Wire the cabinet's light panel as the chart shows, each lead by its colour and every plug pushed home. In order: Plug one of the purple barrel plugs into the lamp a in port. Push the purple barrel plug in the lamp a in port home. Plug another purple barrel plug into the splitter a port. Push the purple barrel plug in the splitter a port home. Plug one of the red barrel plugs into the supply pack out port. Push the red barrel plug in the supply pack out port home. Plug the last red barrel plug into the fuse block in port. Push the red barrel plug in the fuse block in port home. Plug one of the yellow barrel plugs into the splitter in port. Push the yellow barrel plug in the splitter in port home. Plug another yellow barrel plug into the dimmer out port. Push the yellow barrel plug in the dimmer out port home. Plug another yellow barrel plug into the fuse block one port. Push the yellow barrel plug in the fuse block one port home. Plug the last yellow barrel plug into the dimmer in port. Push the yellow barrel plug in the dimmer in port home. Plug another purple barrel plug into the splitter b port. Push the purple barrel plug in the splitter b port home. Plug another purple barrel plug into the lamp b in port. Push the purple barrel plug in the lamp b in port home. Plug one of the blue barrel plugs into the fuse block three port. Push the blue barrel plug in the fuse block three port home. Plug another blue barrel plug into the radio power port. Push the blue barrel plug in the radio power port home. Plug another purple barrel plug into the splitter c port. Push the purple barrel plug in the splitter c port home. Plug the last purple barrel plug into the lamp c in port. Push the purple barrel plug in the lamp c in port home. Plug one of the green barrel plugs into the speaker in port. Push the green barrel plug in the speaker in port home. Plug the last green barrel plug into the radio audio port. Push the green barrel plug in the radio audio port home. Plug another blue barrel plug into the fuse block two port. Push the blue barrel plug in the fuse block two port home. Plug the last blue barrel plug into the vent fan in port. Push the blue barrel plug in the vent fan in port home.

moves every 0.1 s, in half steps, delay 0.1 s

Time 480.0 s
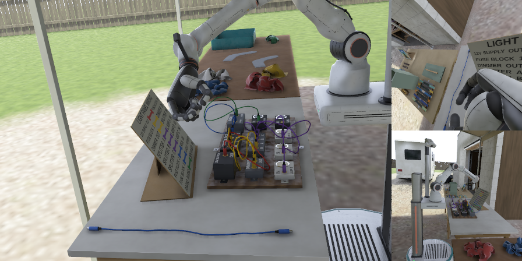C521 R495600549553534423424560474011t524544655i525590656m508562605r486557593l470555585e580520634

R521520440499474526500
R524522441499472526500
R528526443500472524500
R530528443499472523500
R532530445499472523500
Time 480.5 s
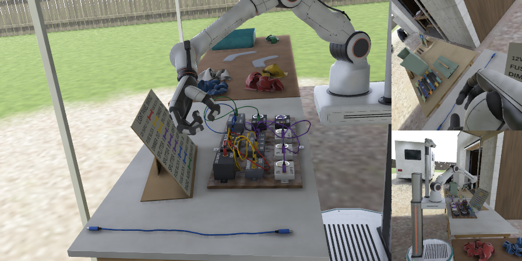C521 R500607533563548439422542453011t524544655i525590656m508562605r486557593l470555585e576527626

R532532449499474523500
R536536451497472522500
R542538452497472522500
R541540455498472521500
R544540455498470521500
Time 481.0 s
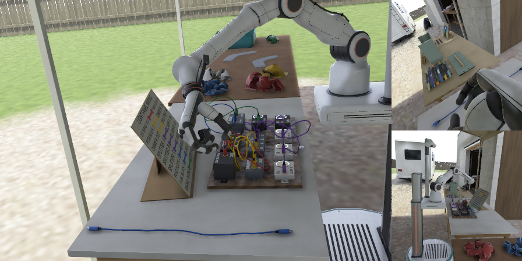C521 R510618520566562457431526432011t524544655i525590656m508562605r486557593l470555585e574534616

R545544460498470521500
R543540464497474520500
R529524479497484512500
R512506493
hold
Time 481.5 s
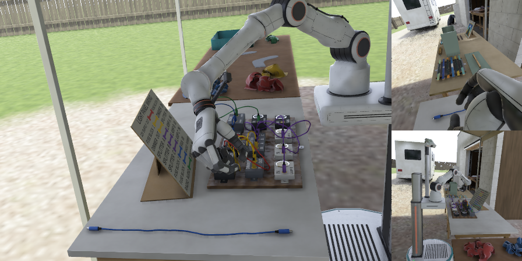C521 R519629510563572472447514417011t524544655i525590656m508562605r486557593l470555585e574540609

hold
hold
hold
R502496503
hold
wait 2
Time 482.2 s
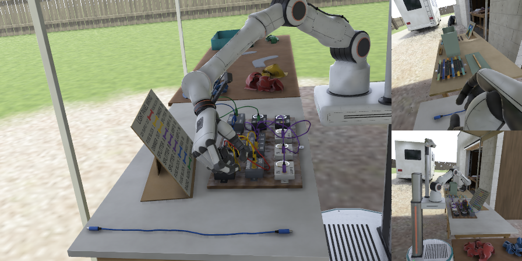C521 R520629510563573472447513416011t524544655i525590656m508562605r486557593l470555585e574540609

R522518486500486510500
R542538469499472518500
R552550459497468520500
R549548462495468521500
R545548467495470521500
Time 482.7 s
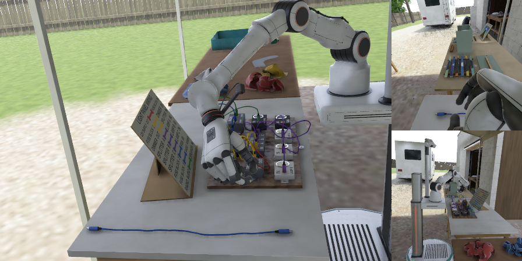C521 R526636505559579481460508409011t524544655i525590656m508562605r486557593l470555585e575544604

R545550470494472519500
R538558474495478514500
R527558483497486510500
R516546491498494504500
R508530497
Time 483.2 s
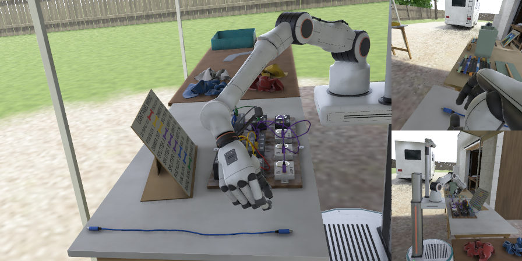C521 R536652497550586491482500402011t524544655i525590656m508562605r486557593l470555585e576553596

R504514499
R503502500
hold
hold
R509514491500498500500
R516530481500496500500
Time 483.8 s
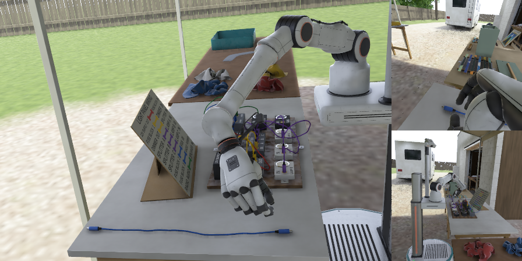C521 R537657497549586491482499402011t524544655i525590656m508562605r486557593l470555585e576555595

R521540477500496500500
R516534478498496501500
R517532480498496501500
R517534480500496500500
R512526486
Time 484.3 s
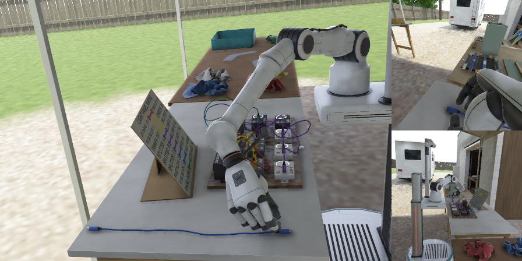C521 R541666491550586493487500401011t524544655i525590656m508562605r486557593l470555585e576565591

R504516495
R500510500498500501500
R500508500
hold
R501500502
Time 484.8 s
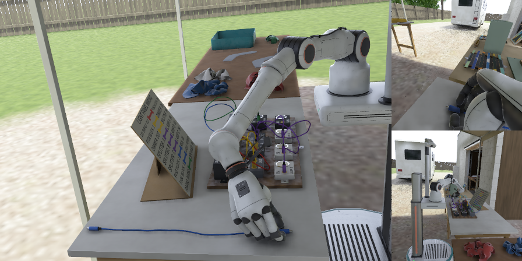C521 R542672489550586494488500401011t525544655i525590656m508562605r486557593l470555585e576572589

hold
hold
Rt499505500i500495500
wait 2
Rt500504498i501495498m500500499r500500499l501501499
Rt501510495i502489494m500500495r500500496l501501496
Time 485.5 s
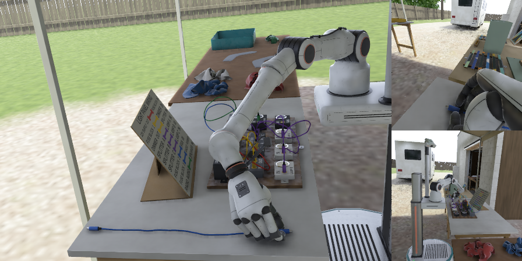C521 R542672489550586494488500401004t525548654i525586657m509562605r486557593l470555585e576572589

Rt501513494i502487493
Rt501509497i501491496m500500495r500500496l501501496
Rt501504499i501496499m500500496r500500496l501501496
Rt500500501i500500501m500500496r500500496
Rt500497501i500502502m500500496r500501496l500501497
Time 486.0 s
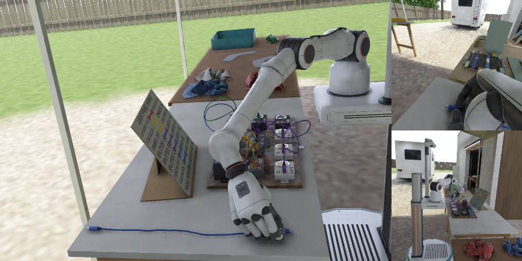C521 R542672489550586494488500401000t525553653i526580654m509562599r486557589l470556580e576572589

Ri499503501m500500496r500501497l500501497
Rt500497501i499503501m500501500r499502499l500500499
R503496500m500500503r499501502l500499502
R503494500t500498501i500501501m500501507r500500506l500499505
R503492500i500501501m500500506l500499505
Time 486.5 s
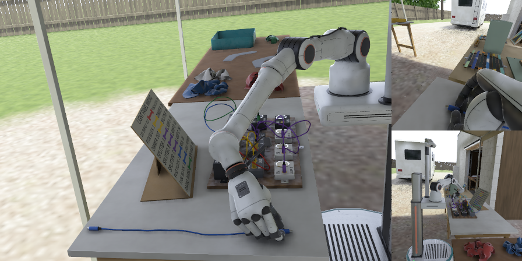C521 R542672489550586494488500401001t525550654i525584656m509562595r486559585l470557577e576572589

Rt499503501i500498501m500500508r500499507l501499506
Rt499505500i500495500l501499504
Rt500505500
Rt501504500i501494500
Rt500499500i500499499
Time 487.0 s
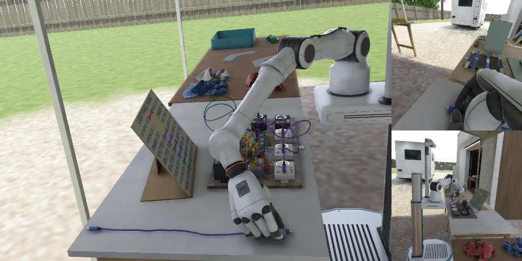C521 R542671488550586494488500401000t524553655i526581657m509562605r486557593l470556584e576571589

Rt501502498i501496497m500500499r500500499l500500499
R502498503t501506496i501494495m500500495r500500496l501500496
Rt501509496i501492496
Rt500507497i501494497m500500495r500500496l501501496
Rt500504498i501496499m500500496r500500496l501501496
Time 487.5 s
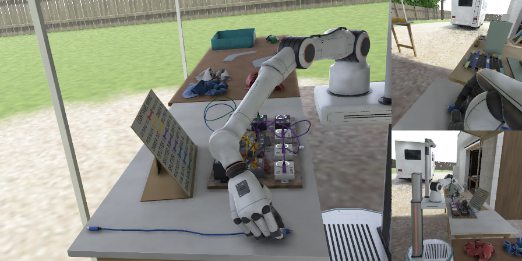C521 R542671489550586494488500401000t525553654i526580656m509562602r486557591l470556582e576571589

Rm500500496r500500496
Rm500500496r500501496l500501497
Rm500500496r500501496l500501497
R501494502m500500496r500501496l500501497
R501488502m500500496r500501496l500501497
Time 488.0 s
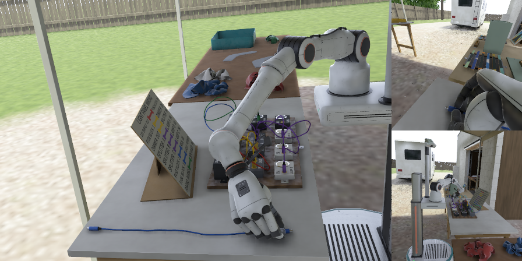C521 R542671489550586494488500401000t525553654i526580657m509562595r486558585l470557577e576571589

R501484502
R502480503m500501497r499502498l500501498
R500476503
R494472502
R492470503m500501499r500502499
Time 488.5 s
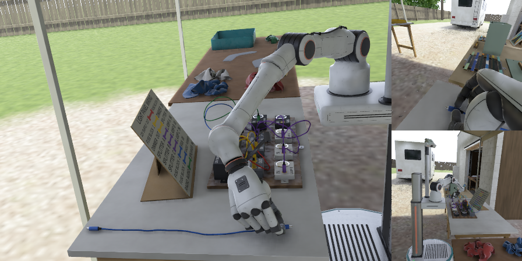C521 R541667489550586494488500401000t525553654i526580657m509563590r486560580l469559573e576568590

R494474502
R498484501
hold
hold
R510482503503502498500
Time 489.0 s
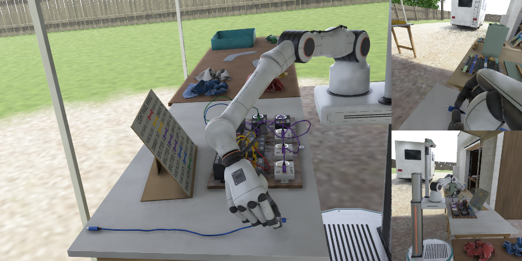C521 R540662489550586494488500401000t525553654i526580657m509564589r486561580l469559572e576566591

R517464503505504494500
R526436501509508489500t500505498
R536418501513510483500t501506497i501495497
R539404499516512481500t500505498i500496498l500501500
R542402499517514480500t501506497i501495497
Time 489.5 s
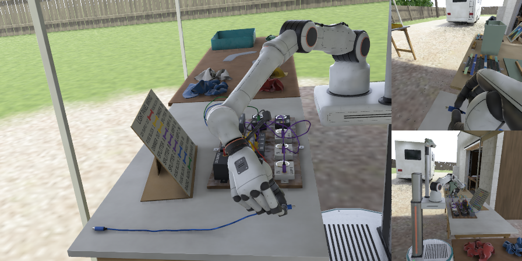C521 R544653489556583495483506402000t524553654i526580657m509564589r486561580l469559572e579557591

R544396500516514481500t501507497i501494497
R544396500517512483500t501508496i501493497
R544400500518512484500t501509495i501492496
R544398500518514484500t501510495i501491495
R544398503517514485500i502491495
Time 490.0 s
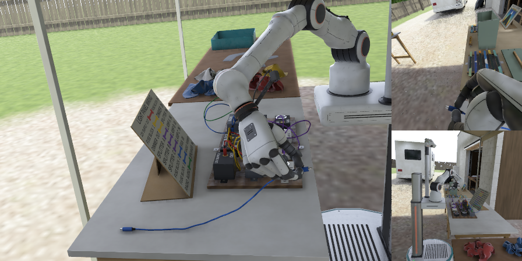C521 R557623488569572499472525408000t525553654i526580657m509564589r486561580l468560572e586540594

R542396504517514485500t501511495i502490495
R539400509517516485500
R530400518515518487500
R516408535518522487500
R501422549519524486500
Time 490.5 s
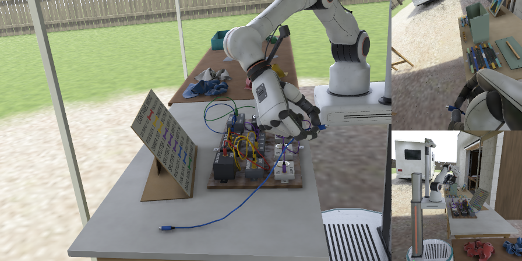C521 R567596490578563496462543418000t525554655i526580657m509564589r486561580l468560572e595526599

R486440559518526484500
R477458564518528484500
R468474568520528483500
R467484566518526484500
R464490563519526486500
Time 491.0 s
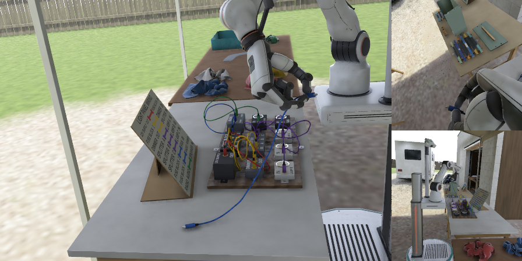C521 R564582503583554485450559437000t525554655i526580657m509564589r486561580l468560572e599515611

R463492564519528486500
R463494564518528484500
R463496564518528484500
R462498563518528484500
R462498560517528485500
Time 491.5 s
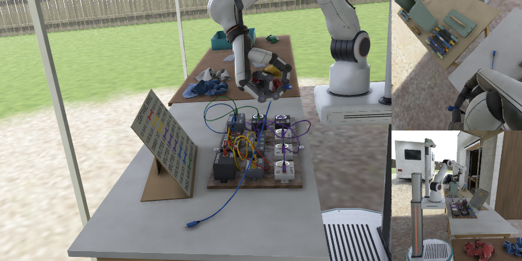C521 R553579521584544468446577465000t525554655i526580657m509564589r486561580l468560572e599511619

R460500561517528485500
R462502560518528487500
R462504560518528487500
R460502561517530485500
R459504559517530485500
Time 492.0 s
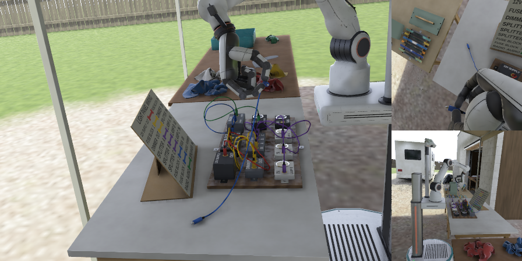C521 R543579534579540453451586490000t525554655i526580657m509564589r486561580l468560572e598509625

R459506559517530485500
R461506556517530485500
R460508557517530485500
R461508556515528487500
R462510557515528487500
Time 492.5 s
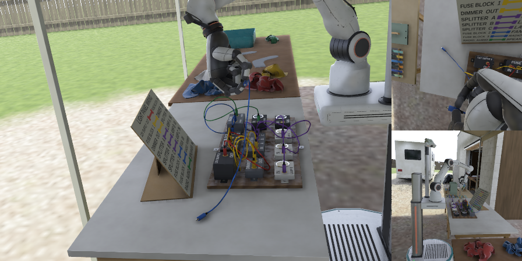C521 R530581550566537435466592519000t525554655i526580657m509564589r486561580l468560572e596509630

R466512559514530485500
R471516558514530485500
R475518558515528484500
R478522558517528483500
R484524559517528483500
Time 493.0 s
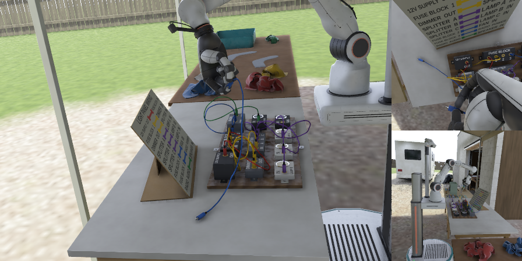C521 R520586565552538423488592538000t525554655i526580657m509564589r486561580l468560572e592510635

R488526555515528484500
R493528555516526481500
R497534557517526480500
R502534553517526480500
R506536552516526478500
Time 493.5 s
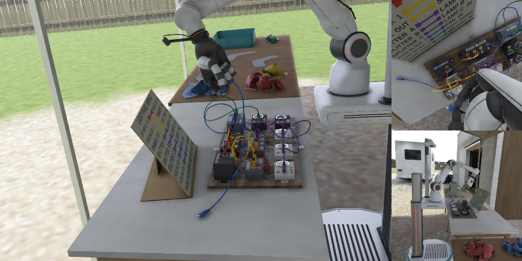C521 R515594580537543418516585551000t525554655i526580657m509564589r486561580l468560572e589512639

R508536551516524478500
R508538551517524480500
R509536550517524480500
R512536551519522479500
R511538552519524479500
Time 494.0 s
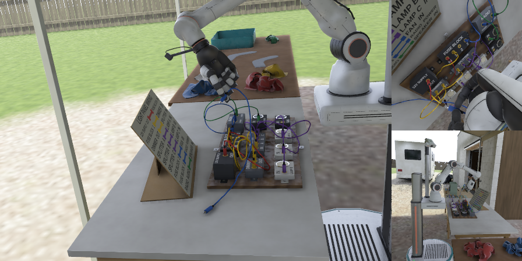C521 R516605593525549417545570555000t525554655i526580657m509564589r486561580l468560572e586513642

R509540550517524480500
R509540550518524477500
R508538549519522479500
R508538551519524479500
R511538552519524479500
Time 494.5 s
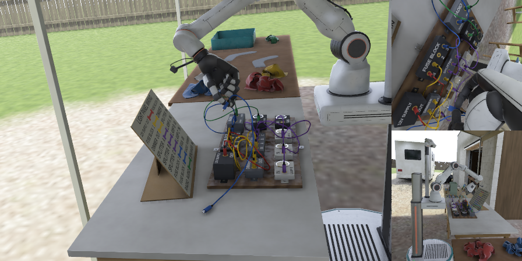C521 R518616607518559421570549552000t525554655i526580657m509564589r486561580l468560572e581517646

R509538550520524480500
R508540551520522480500
R507540550519522479500
R507542550520522480500
R508544549522524479500
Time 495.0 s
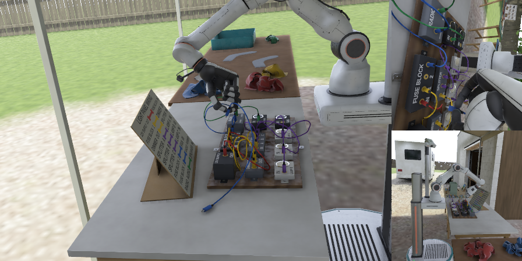C521 R519628621514570430588524541000t525554655i526580657m509564589r486561580l468560572e575523650

R509544546520522480500
R508550539517518483500
R507554530513512488500
R506556515508506494500
R505550506503502498500
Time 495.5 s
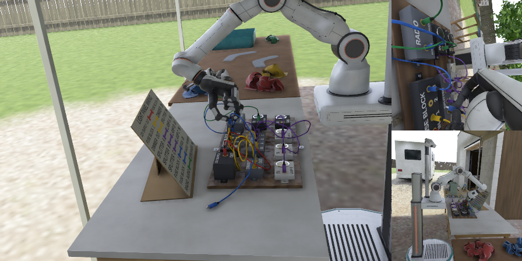C521 R521640632514578439596503527000t525554655i526580657m509564589r486561580l468560572e568533654

R506536501
R503522500501500502500
R502508499
R502500499t500509496i501491496
Rt500506497i501494497
